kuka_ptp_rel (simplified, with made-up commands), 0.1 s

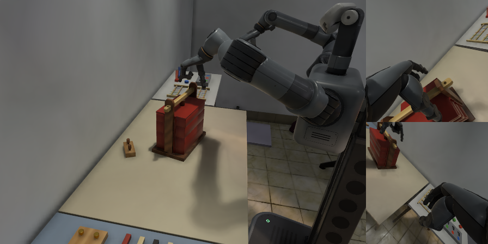R joints 114 119 -93 113 118 -70 -12, 481 -420 305, -1 0 -100, 88 48 -1, 30, tips 16 23 123, 26 70 124, 6 70 124, -13 40 66. L joints 113 65 -92 119 77 -71 84, 578 60 261, 2 0 -100, -100 -3 -2, 70, tips 17 12 122, 29 -105 123, 6 -44 76, -13 -40 66. Torso joints 520. Base. Camera 114 1053 636, 40 -79 -46, -89 -46 4

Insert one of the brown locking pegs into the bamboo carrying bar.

R: GRIP(29.7)
L: PTP_REL {A1 0.11, A2 -0.02, A3 0.15, A4 -0.16, A5 0.24, A6 -0.13, A7 -0.18}
L: GRIP(69.1)
L: SET_thumb({thumb_x -0.1, thumb_y -2.2, thumb_z 1.1})
L: SET_index({index_x 0.1, index_y 1.1, index_z 1.0})
